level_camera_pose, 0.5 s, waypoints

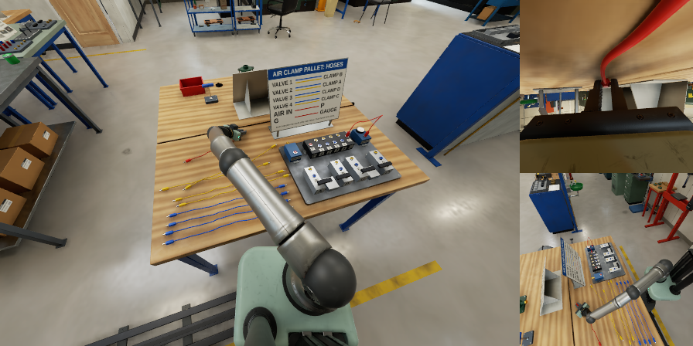R -100 698 789, 53 53 67, -78 0 62, 14. Base. Head 0 55. Camera 713, 0 82 58, 100 0 0
R475675447553553567422500562014 B500500500 E500500

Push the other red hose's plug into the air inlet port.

R480668443557561555431500572000
